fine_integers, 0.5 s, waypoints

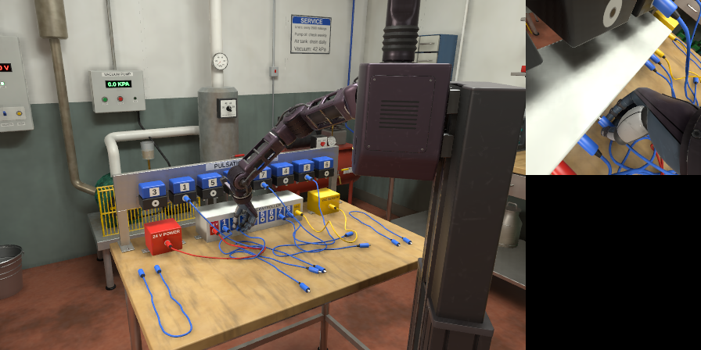R 499 -318 867, 37 19 -91, -54 -75 -37, 8, tips 14 27 105, 18 49 105, 3 47 106, -10 41 102, -23 43 91. Base. Camera 103 831 1414, 25 -93 -28, -97 -26 0
49919,-31759,86746,-26540,9101,-4193,846,1382,2694,10481,1807,4909,10529,285,4691,10568,-993,4141,10212,-2267,4336,9149,0,0,0

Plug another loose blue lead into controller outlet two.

50217,-32092,86746,-26509,9192,-4254,0,1784,6625,8270,1598,2806,9526,392,3391,9967,-993,3741,10012,-2267,4236,9149,-41,12,-3
